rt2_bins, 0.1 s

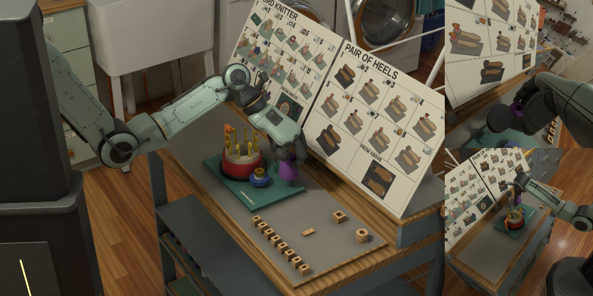R 287 -576 123, 12 -11 -99, -64 -77 1, 32, tips 20 30 149, 30 81 150, 8 81 150, -13 52 67. Base. Camera -1246 -459 1202, 83 3 -56, 0 -100 -5

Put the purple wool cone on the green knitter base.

0 128 128 128 128 128 128 217 128 128 128 128 128 128 128 128 128 128 128 128 128 128 128
